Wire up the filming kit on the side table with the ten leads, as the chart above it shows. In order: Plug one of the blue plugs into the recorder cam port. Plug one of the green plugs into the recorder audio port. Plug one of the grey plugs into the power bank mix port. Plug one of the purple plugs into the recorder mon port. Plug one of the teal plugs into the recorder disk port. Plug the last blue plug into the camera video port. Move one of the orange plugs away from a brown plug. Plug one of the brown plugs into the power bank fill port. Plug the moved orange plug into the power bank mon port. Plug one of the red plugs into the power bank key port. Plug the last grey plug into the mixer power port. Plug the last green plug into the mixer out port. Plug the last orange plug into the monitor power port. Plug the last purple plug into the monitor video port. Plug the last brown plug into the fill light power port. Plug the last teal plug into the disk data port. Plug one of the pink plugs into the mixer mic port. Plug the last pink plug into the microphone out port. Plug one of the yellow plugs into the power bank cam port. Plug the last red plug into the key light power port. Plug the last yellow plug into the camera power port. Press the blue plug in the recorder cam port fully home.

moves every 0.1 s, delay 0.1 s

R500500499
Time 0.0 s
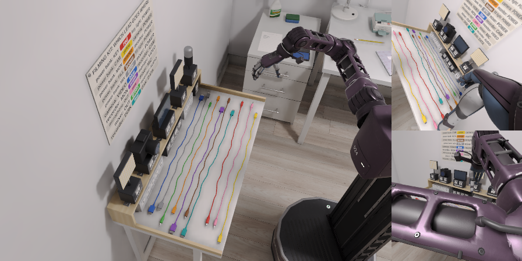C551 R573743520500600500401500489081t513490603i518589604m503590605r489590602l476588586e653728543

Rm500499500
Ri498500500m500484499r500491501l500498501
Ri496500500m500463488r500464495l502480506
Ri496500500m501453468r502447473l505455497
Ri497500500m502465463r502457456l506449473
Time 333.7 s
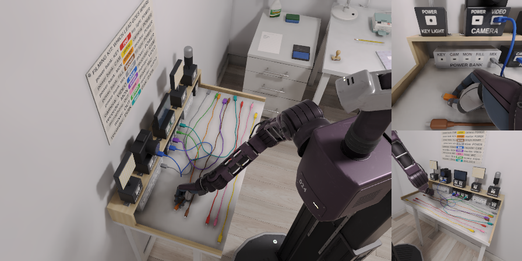C551 R484812411461577449421501561002t514529604i513549606m505538553r492536547l483532545e569743448

R498483503500511500500e503498503
R497484506500520500500e507506492
R495487508500528500500e508513481
R494489509500532500500e505517471
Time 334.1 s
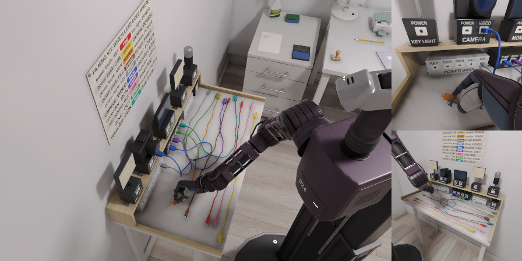C551 R483806413452577457435502576002t514529604i513549606m505538553r492536547l483532545e570743447

R494491509501533500500e501518464
R493492509501534500500e495517460
R493492509501534500500e492517453
R493492509500534500500e488515449
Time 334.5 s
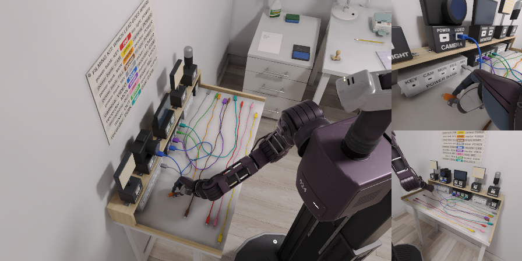C551 R479802419437577487482501598002t514529604i513549606m505538553r492536547l483532545e570752429

R492493509500534500500e480511449
R489494509501533500500e472505448
R487497510501532500500e466500446
R484504509501525500500e464495456
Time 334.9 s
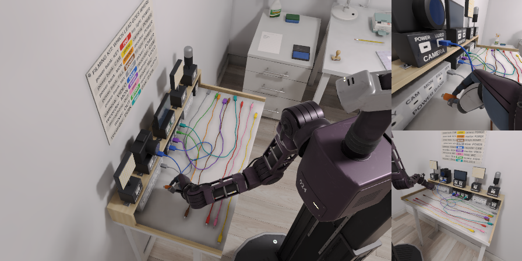C551 R475800424438577517528501596002t514529604i513549606m505538553r492536547l483532545e560754408

R483509507500516500500e465492471
R486509505e475492484
R492507503500503500500e485494492
R497504501e493497497
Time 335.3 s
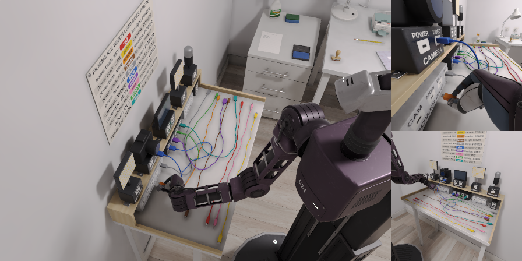C551 R470803427442577526542501591002t514529604i513549606m505538553r492536547l483532545e550751400

hold
R500499499
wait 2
R497500500501497500500
R494502500502494500500
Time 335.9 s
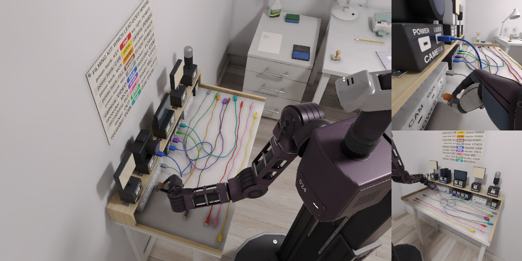C551 R469804427442577526542501591002t514529604i513549606m505538553r492536547l483532545e549751400

R494502501503493500500
R494501501503494500500
R495501502502496500500
R495500501
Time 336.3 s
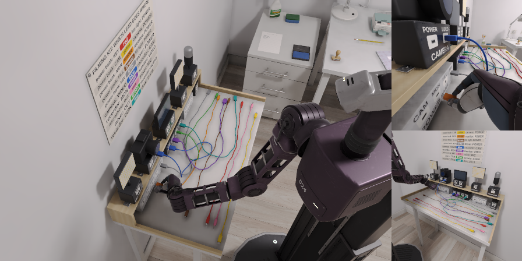C551 R466804428439576524534498594002t514529604i513549606m505538553r492536547l483532545e548751402

hold
hold
hold
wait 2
R500500500
